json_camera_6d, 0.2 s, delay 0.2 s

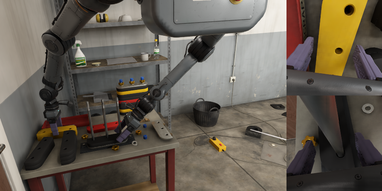R -123 197 989, -68 73 7, -25 -33 91, 76. L -468 183 1079, 6 93 35, 16 34 -93, 76. Base. Camera 573, -5 -93 -36
{"right": {"position": [-0.123, 0.197, 0.989], "rotation": [-0.686, -0.603, -0.407, -0.253, -0.328, 0.910], "gripper": 0.076}, "left": {"position": [-0.468, 0.183, 1.079], "rotation": [0.985, -0.109, 0.132, 0.162, 0.341, -0.926], "gripper": 0.076}, "base": [0.000, 0.000, 0.000]}

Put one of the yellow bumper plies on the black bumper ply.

{"right": {"position": [-0.123, 0.197, 0.990], "rotation": [-0.685, -0.604, -0.407, -0.252, -0.328, 0.910], "gripper": 0.076}, "left": {"position": [-0.468, 0.184, 1.079], "rotation": [0.985, -0.109, 0.131, 0.161, 0.340, -0.927], "gripper": 0.018}, "base": [0.000, 0.000, 0.000]}
